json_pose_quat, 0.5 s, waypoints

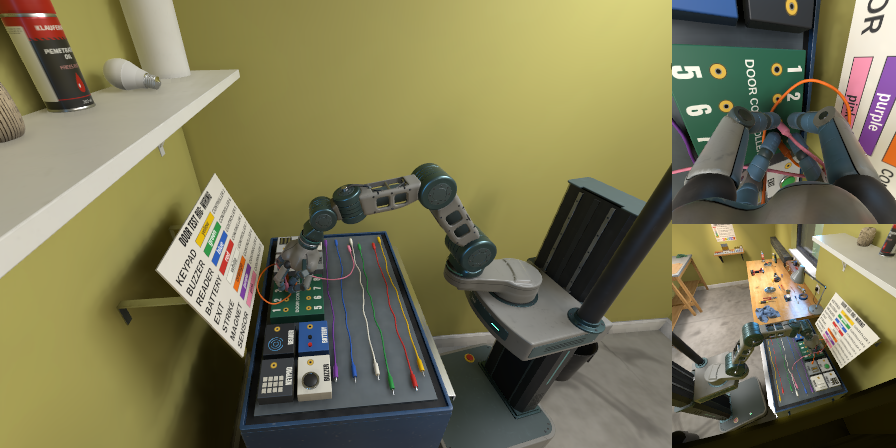R 765 -112 1030, 43 -7 -90, 52 -80 31, 22, tips 0 -20 158, 20 0 158, 0 22 157, -20 0 158. Base. Camera 771 561 1676, -19 -81 -55, -97 23 -1
{"arm": {"position": [0.765, -0.112, 1.030], "rotation": [0.101, 0.927, 0.302, 0.197], "gripper": 0.022, "thumb": [0.000, -0.020, 0.158], "index": [0.020, 0.000, 0.158], "middle": [0.000, 0.022, 0.157], "ring": [-0.020, 0.000, 0.158]}, "base": [0.000, 0.000, 0.000]}

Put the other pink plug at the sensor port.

{"arm": {"position": [0.706, -0.117, 1.080], "rotation": [0.106, 0.901, 0.386, 0.166], "gripper": 0.021, "middle": [0.000, 0.020, 0.158]}}
